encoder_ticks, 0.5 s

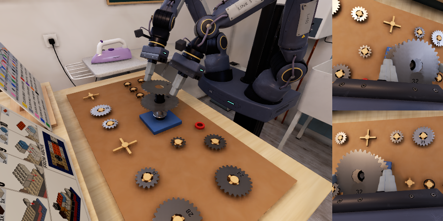R joints -9 29 14 96 -40 38 36, 560 -74 177, 46 18 -87, 15 -98 -12, 0. L joints -41 29 -22 100 -28 34 49, 539 73 176, 49 -4 -87, 14 -98 13, 0. Torso joints 508. Base. Camera 876 525 482, -46 -69 -56, -83 56 0
1948,2378,2212,3137,1597,2486,2461,0,1583,2375,1799,3185,1730,2438,2603,0,508,0,0,2048

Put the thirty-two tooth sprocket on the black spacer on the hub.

1950,2380,2215,3152,1600,2459,2465,0,1576,2381,1797,3192,1725,2423,2611,0,508,0,0,2048
